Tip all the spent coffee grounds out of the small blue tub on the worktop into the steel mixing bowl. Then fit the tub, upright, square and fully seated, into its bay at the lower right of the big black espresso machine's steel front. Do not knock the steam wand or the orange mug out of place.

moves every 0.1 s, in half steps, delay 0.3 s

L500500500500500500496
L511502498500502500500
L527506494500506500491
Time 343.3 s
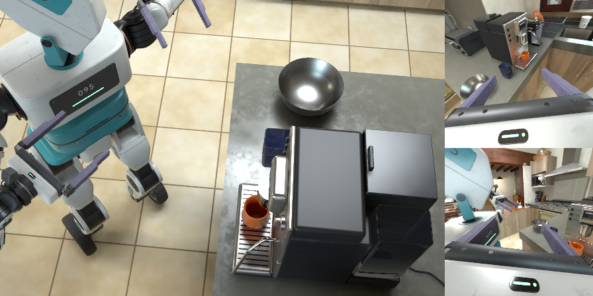C560 R423771419561507579576522439128e351833378 L480784504547549427417499445128e482806592

L549510488501508501500
L569512483501512501500
L580514481501516499500
L587516480501516499500
L592516478501516499500
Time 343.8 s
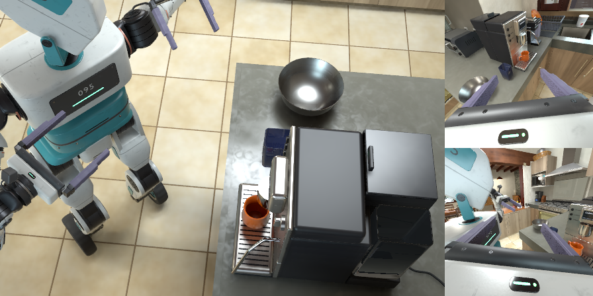C560 R423771419561507579576522439128e351833378 L488786502543551425414499450119e481811592

L592518478501516499500
L590522477503514500500
L589524475503514500500
L586528472501516499500e529488487
L583534470501516499500
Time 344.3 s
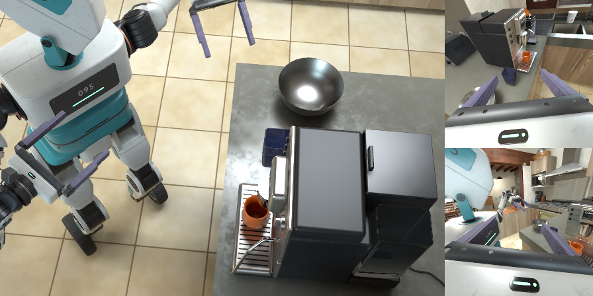C560 R423771419561507579576522439128e351833378 L512791496529552420406499465119e477816593

L578540466501516499500
L569548463501516499500
L560558459501516499500
L547566454503516500500
L536572451503514500500
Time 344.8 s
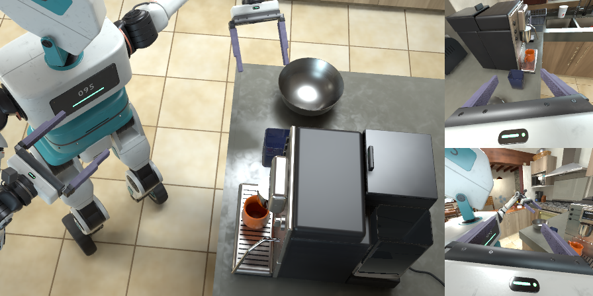C560 R424771419561507579576522439128e351833378 L534801488516554417402499481119e485811589

L525576450501516499500
L516578453501516499500
L512576454501514499500
L509564459501512499500
L507546469501510499500
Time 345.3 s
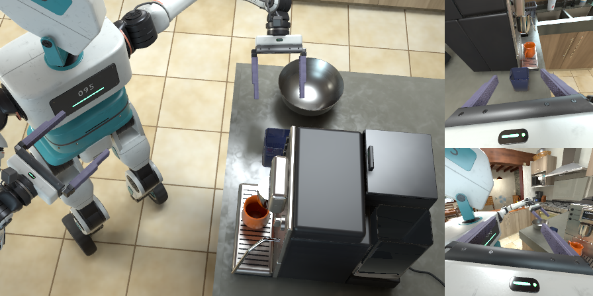C560 R423771419561507579576522439128e351833378 L545820475502556417400500498119e493806584

L504526483
L502510496
L500502500
hold
L500500500501500501497
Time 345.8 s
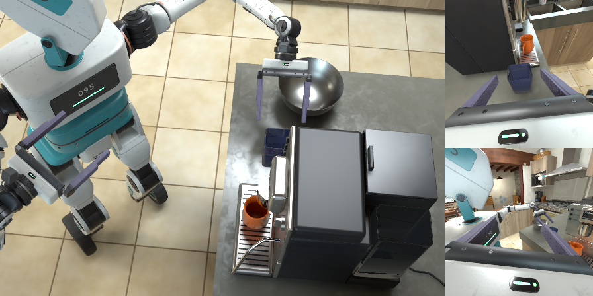C560 R424771419561507579576522439128e351833378 L547833467495556418400500506119e500803578

L499506496501500501497
L498518489
L498534480
L497548470500500500488
L497552464
L497552464500500500495
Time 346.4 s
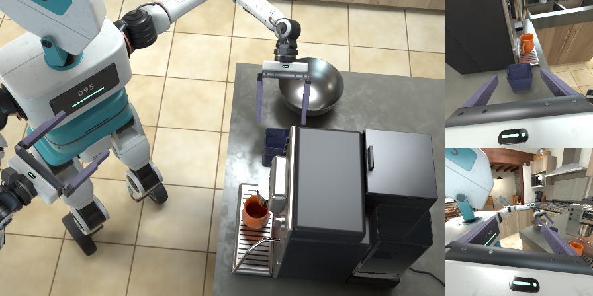C560 R423771419561507579576522439128e351833378 L547835466495557418400500506118e501802577

L497546467
L497536473
L498524480
L499516484
L500508492
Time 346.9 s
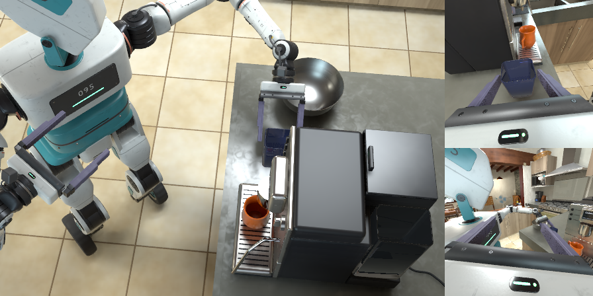C560 R424771419561507579576522439128e351833378 L546849457494557418400499507101e505801572

L500504497501500499497
hold
hold
L500498500500500500481
hold
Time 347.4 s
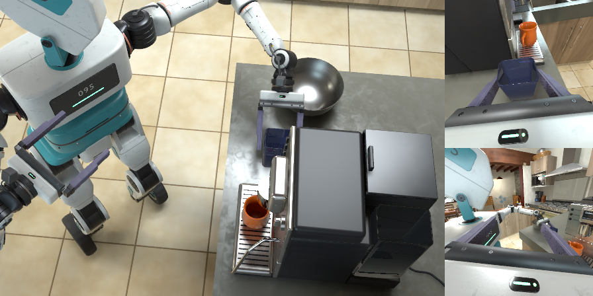C560 R423771419561507579576522439128e351833378 L545853453495557418400500507101e507801569

hold
hold
L500500500500500500496
hold
hold
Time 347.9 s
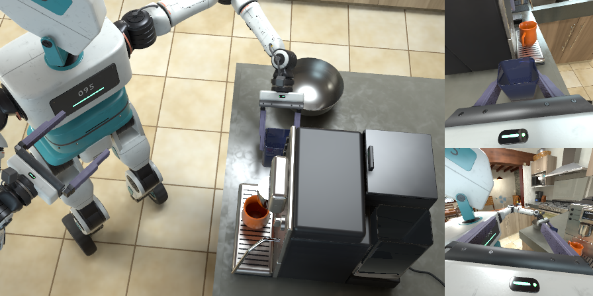C560 R424771419561507579576522439128e351833378 L545853453495558418400500507085e507801569

L500488500499498501500
L503474503497496503500
L505458509497492508500
L505450514497488514500
L509446522495484518500
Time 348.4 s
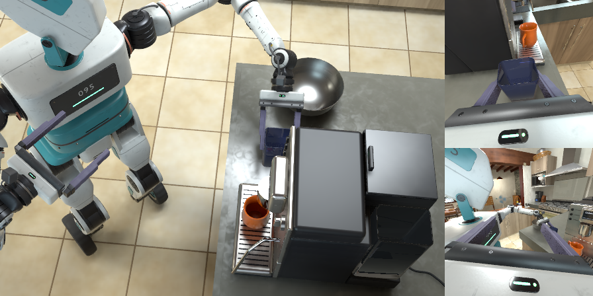C560 R424771419561507579576522439128e351833378 L546851453495557418400499505085e507801569

L510448526495480524500
L513448529493478525500
L514450530493478525500
Re500498500 L514452533495480527500e484512518
L516452535493480528500
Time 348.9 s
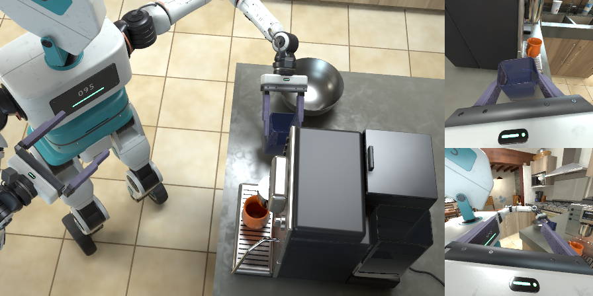C560 R424771419561507579576522439128e351833378 L548837459498553415402482491085e503801574

L515456537492480527500
L514464542492480527500
L515470546492480527500
L518478552492480527500
L518486555492480527500
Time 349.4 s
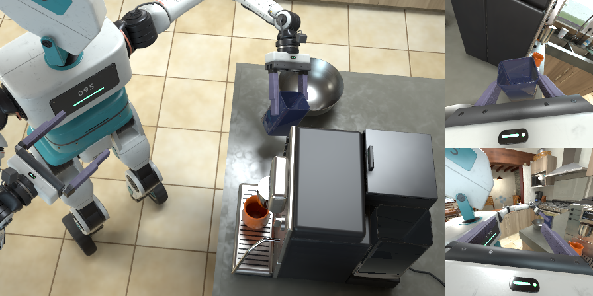C560 R424771419561507579576522439128e351833378 L552825469503547412414457474085e498804580

L516494553493482525500
L514500542494488520500
L509502527495492513500
L505502514498494507500e493510504
hold
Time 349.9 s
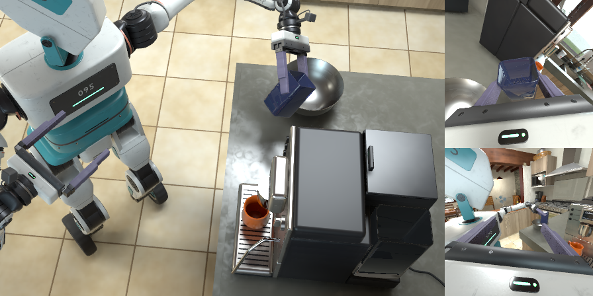C560 R423771419561507579576522439128e351833378 L557820483508542410433435464085e491807585

hold
L499500499
hold
hold
hold
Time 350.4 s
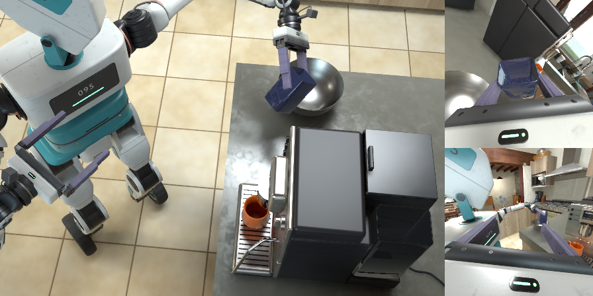C560 R424771419561507579576522439128e351833378 L557821486509541409437432463085e489808587

L503502503497498506500
L504504507495494513500
L505508512494490520500
L505510514492486524500
L506512516489484526500
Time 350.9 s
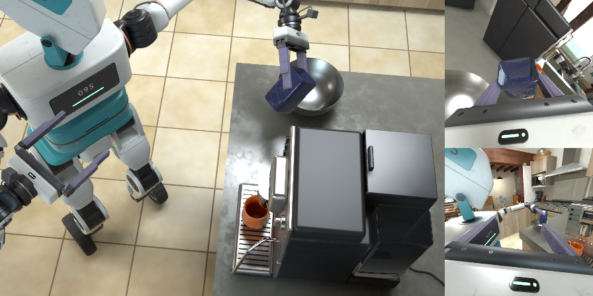C560 R423771419561507579576522439128e351833378 L558821486509540409440430463085e489808587

L508512517489484529500
L508514517489486529500
L505514514489486529500
L505516512489486529500
L505516509489486529500
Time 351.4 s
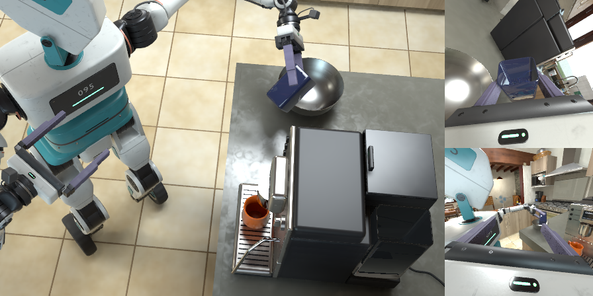C560 R424771419561507579576522439128e351833378 L560825490512534407467413464085e486809589

L505518509487486531500e493510504
L504516510487486531500e488514505
L505514509487486531500
L507512505487488531500
L511510503487488531500
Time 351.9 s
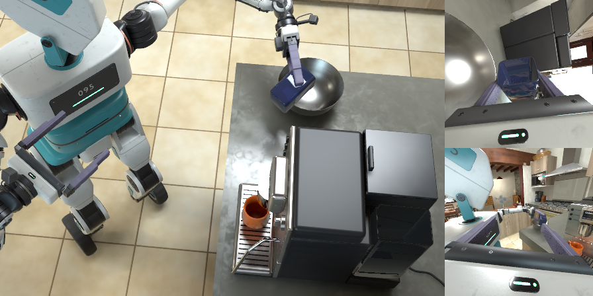C560 R424771419561507579576522439128e351833378 L561829493516528405495404471085e483810591

L513506502487488531500
L513502502487490531500
L513502505486492529500
L514500506486492529500
L514496506486492532500
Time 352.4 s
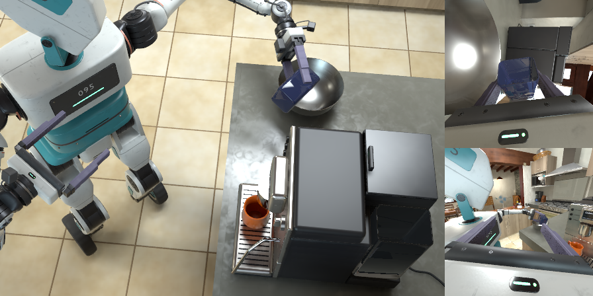C560 R424771419561507579576522439128e351833378 L564832494520521404527405485085e482811591

L514494506486494532500
L515496508485496530500
L517498509485496530500e512502492
L515498508486496532500e512502492
L515498508486496532500e512502492
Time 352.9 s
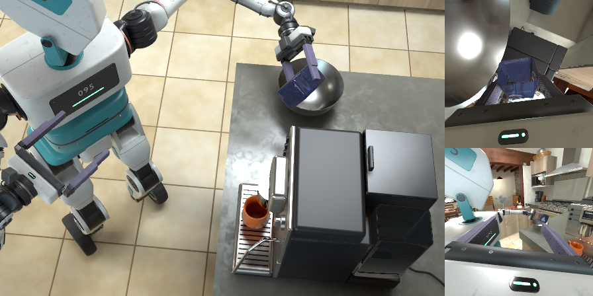C560 R423771419561507579576522439128e351833378 L568831496521514403554416500085e484810590

L517500509486496532500
L514502509486496532500
L514504509485498530500
L514506509485498530500
L512506508486500532500
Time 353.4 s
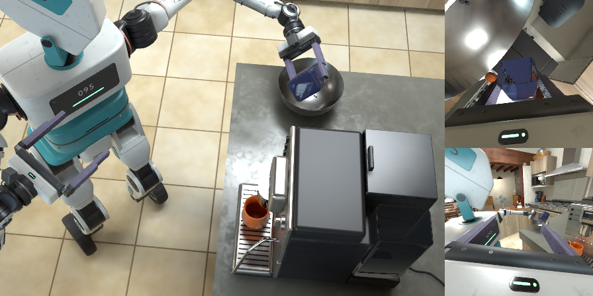C560 R424771419561507579576522439128e351833378 L572831498522507403577438513085e488810588

L510506507487500531500
L508506506488500528500
L505506506489500521500
L504504504492500515500
hold
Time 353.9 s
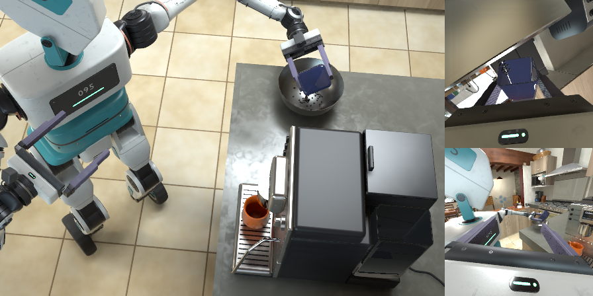C560 R424771419561507579576522439128e351833378 L575833501522500402592465520085e492809585

L500502500
L500500500500500500500
hold
hold
hold
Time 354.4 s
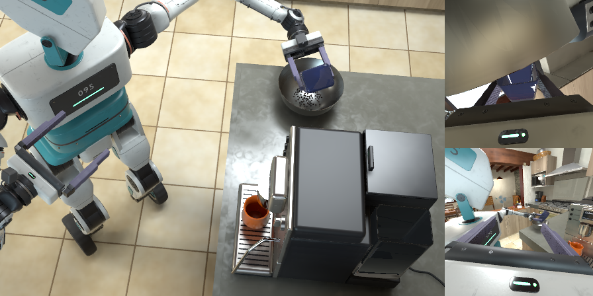C560 R423771419561507579576522439128e351833378 L576834501522497402594475522085e493809584

L500492500505500490500
L501484499511500479500
L499476496516500467500
L496468493519502456500e485506511
L496466490522502450500
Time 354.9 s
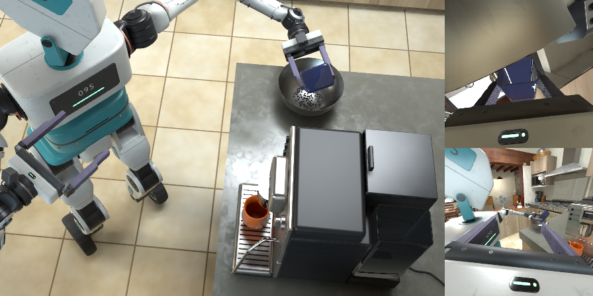C560 R424771419561507579576522439128e351833378 L576832501522500402592467520085e493808584

L493464487523504449500
L489464483523506449500
L487464480522508447500
L484468477522508447500
R503502500500500500485 L481470474521510448500
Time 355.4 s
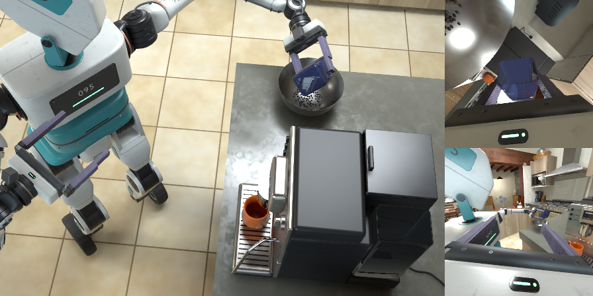C560 R424771419561507579576522439128e351833378 L575824499521510403571430508085e490809586

R515512505497504500500 L479470471521512448500e501502499
R535524511494508503468 L477474469523512449500e501502499
R556538519490514504500 L474478469522514450500e500498500
R573550526487518504500 L472482466522516450500e501500499
R582556528486520505500 L469486460521518448500
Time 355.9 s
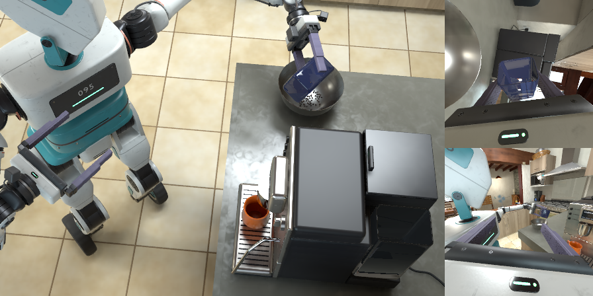C560 R426773420562508578575521437128e351834378 L570815491519521404526405484085e489808587

R585560528486522505500 L468488459521518448500
R585560528486522505500 L465494459520520451500
R585560528486522508500 L462496459520522451500
R588560528486522508500 L461502457520522451500
R588562528486522508500e549498506 L458508454520522451500
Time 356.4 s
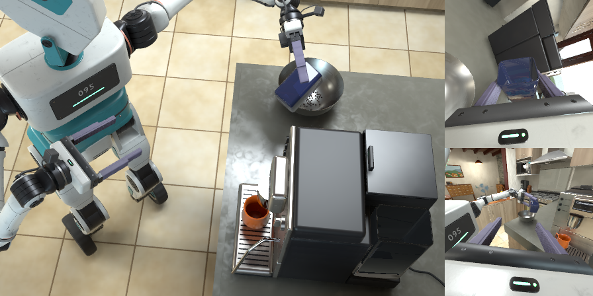C560 R447788427574521564562516423096e354835379 L562811481518533407475410463085e490807586

R585562528487522509500e559500511 L457512453522524453500
R585560525488522511500 L455514451520526454500
R585560525488522511500 L453518451520528454500
R587560526488520511500 L451524450520528454500
R585560525488520511500 L448528447519528456500
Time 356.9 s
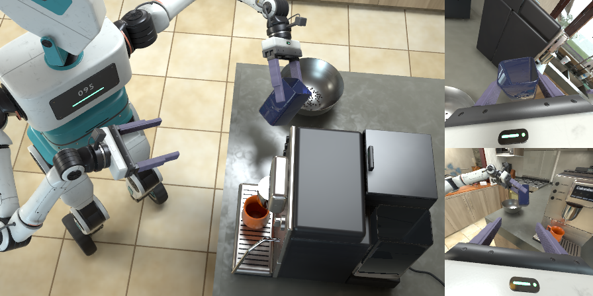C560 R471804435583534545545509411096e366835380 L550813468516544412430442458085e493805584

R584560523490520512500 L444532445517530457500
R583558522491520511500 L443536444517528463500
R577556519491520511500 L444538442514522471500
R560544512493516510500 L453534451508514482500
R541530506495510507500 L466526466503506492500
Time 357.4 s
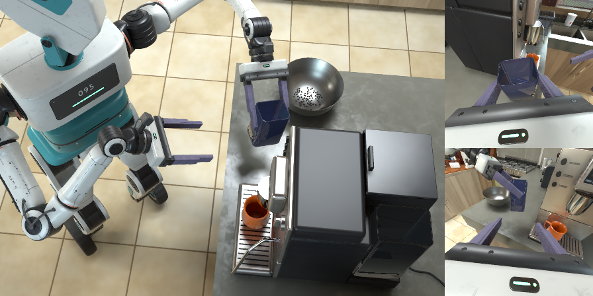C560 R495821442585547525527503404096e386833388 L536821454514554417404486475085e499802578

R521516502497506503500 L481512482500502497500
hold
hold
hold
hold
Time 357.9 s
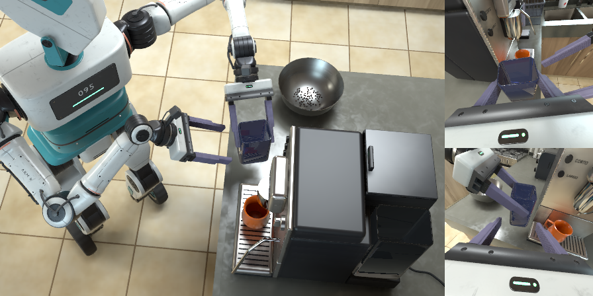C560 R507830445584553514517500401096e398831396 L527827444513557419401499483085e505800572

hold
R511506500 L500500500501500499500
R524516502500500500497
R539526504
R549530506501500501500
R551530508
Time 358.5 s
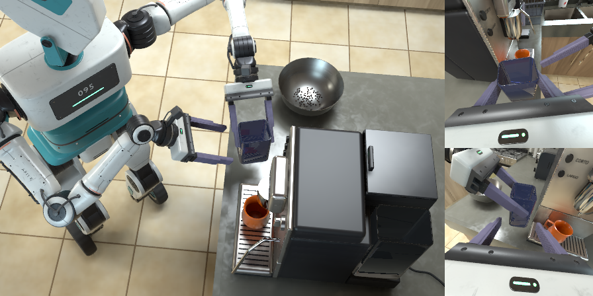C560 R508831445584553514517500401096e399832397 L527828444514557419401500483085e505800572

R548530508
R541526506499500499493
R534520504499500499491
R522514504
R514508501
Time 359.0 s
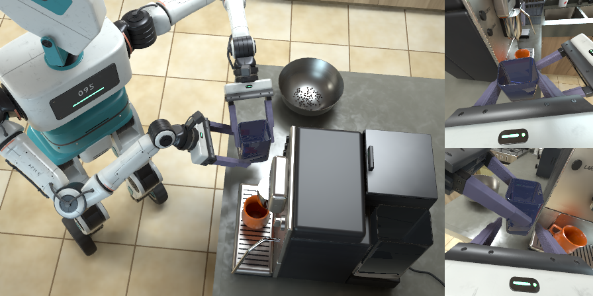C560 R521839447583554514517500401086e404832403 L527828444514557419401500483085e505800571

R506504500
hold
hold
R500500500500500500483
hold
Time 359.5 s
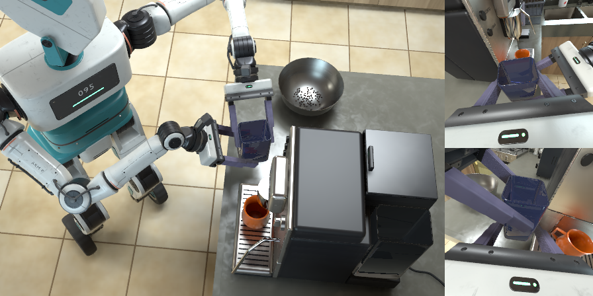C560 R526842447583553514517500401084e407832406 L527828444514557419401500483085e505800572

hold
hold
R500498500500500500495
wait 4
R500498500
hold
hold
L500500500500500500528
hold
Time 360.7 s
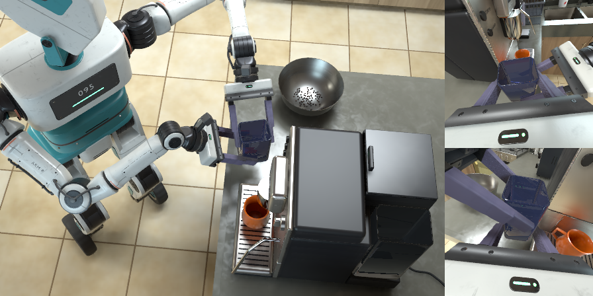C560 R526842447583554514517500401070e407832406 L527827444514557419401500483085e505800572

hold
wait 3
R502500496 L498496507
R502498487 L498488518
R501496477 L494476532
R498496469500502500500 L492468545
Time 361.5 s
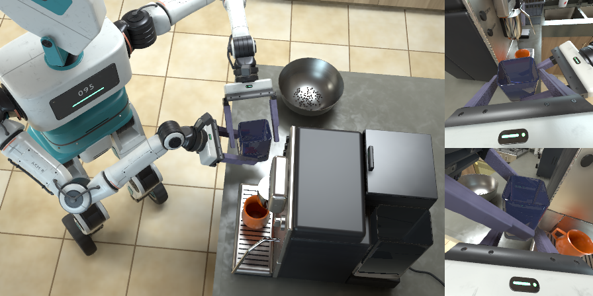C560 R526842448583553514517500401070e407832406 L527827444514557419401500483113e505800572

R483500467 L492468545
R460504466500506500500 L494474535e479512522
R439508466500508500500 L495484521e485512511
R422512468500510500500 L498492510
R417516463500510500500
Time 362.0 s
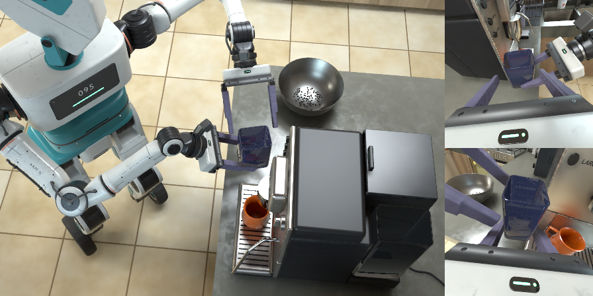C560 R525841441583554513516500401070e405832403 L525821453514557419401500483113e499801578

R421520450500510500500
R435520435501510501500
R452522422501512501500
R468522409500512500500
R483518404500512500500
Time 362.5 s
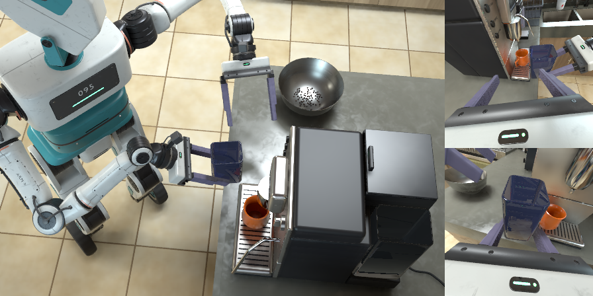C560 R505845430585553506507500400070e388840393 L525819456514557419401500483113e498803580

R491518402500512500500
R499518401500510500500
R501516401500510500500
R503514405
R503512421499504499500
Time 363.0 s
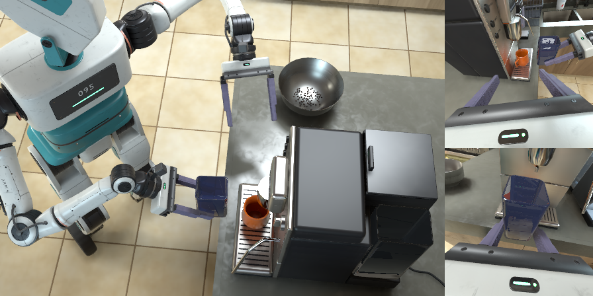C560 R497850406585553497496501400070e373842387 L525819456514557419401500483113e498803580

R503508441
R500506465
R501502486
hold
hold
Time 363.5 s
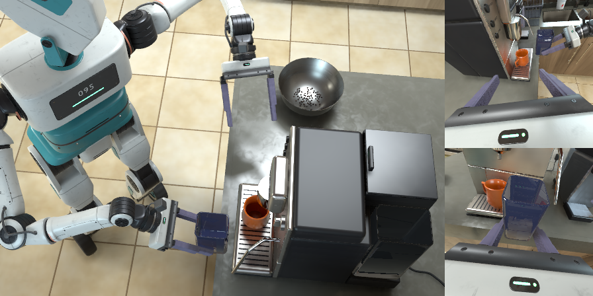C560 R498854383585553492491500400070e368839383 L525819456514557419401500483113e498803580

hold
hold
hold
R500502503
hold
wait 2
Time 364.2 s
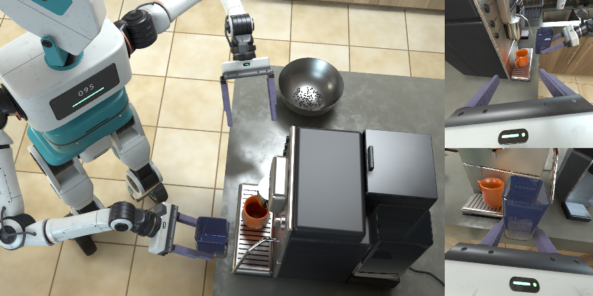C560 R498854381585553492490500400070e368839383 L525819456514557419401500483113e498803580

R511500498
R527502497
R544502495
R556502492
R560504494
R560506494
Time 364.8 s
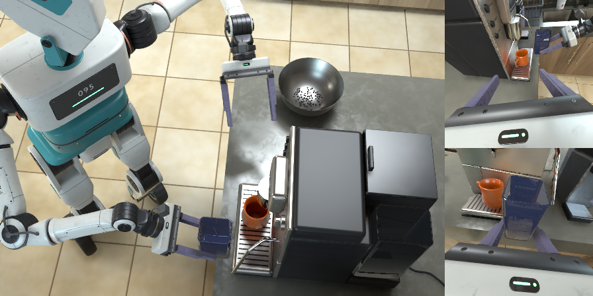C560 R501855381584553492491501400070e371839384 L525819456514557419401500483113e498803580

R557504494
R550504495
R544504495
R540504496
R533504497
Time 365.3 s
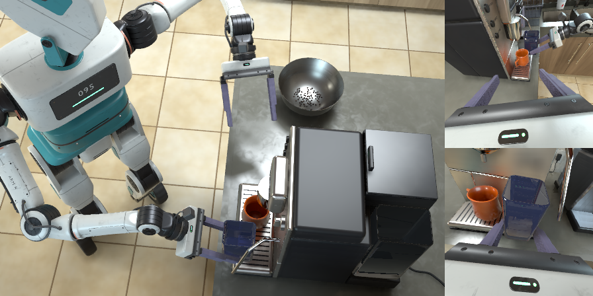C560 R517856379584553493491501400070e386835389 L525819456514557419401500483113e498803580

R524504497
R517504498
R511506498
R506506497
R503504500
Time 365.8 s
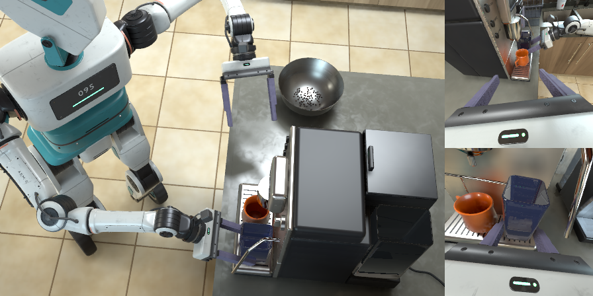C560 R527858378584553492491500400070e396831394 L525819456514557419401500483113e498803580

hold
hold
R500504500500498500511
hold
hold
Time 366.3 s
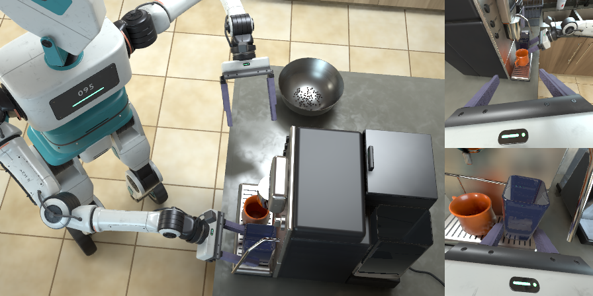C560 R528859378585553492491500400070e398830395 L525819456514557419401500483113e498803580

hold
hold
hold
R493498501
R480496502
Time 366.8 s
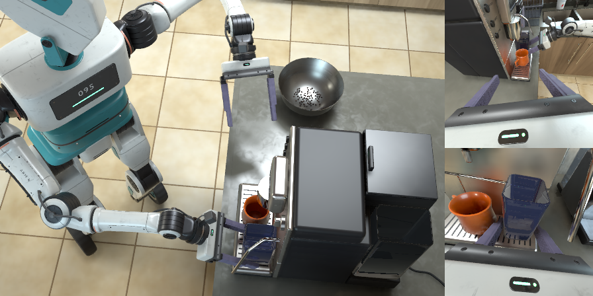C560 R529859378585553493491500400081e398830395 L525819456514557419401500483113e498803580

R464492503
R449486504
R437482506
R428478507
R425474507501500501519
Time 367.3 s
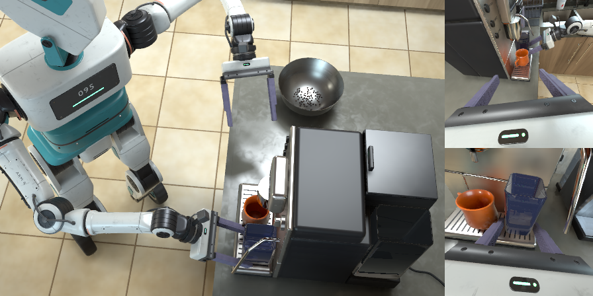C560 R523858378585553492491500400081e393832392 L525819456514557419401500483113e498803580

R425472507
R435474509500500500529
R450480505
R472486502
R490494501
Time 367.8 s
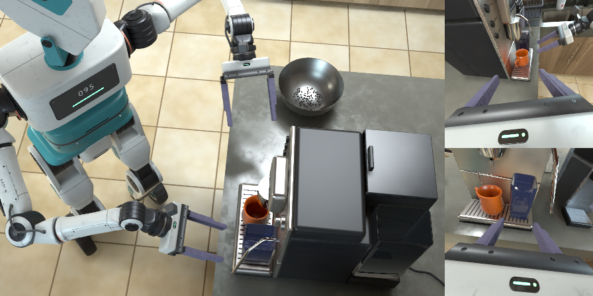C560 R503851380584553492491500400081e375836384 L525819456514557419401500483113e498803580

R499500501
hold
R500500500
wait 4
R500500497
hold
hold
hold
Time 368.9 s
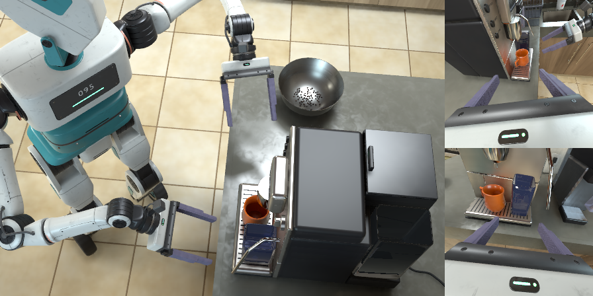C560 R497849381585553492491500400110e369836382 L525819456514557419401500483113e498803580

hold
hold
hold
hold
hold
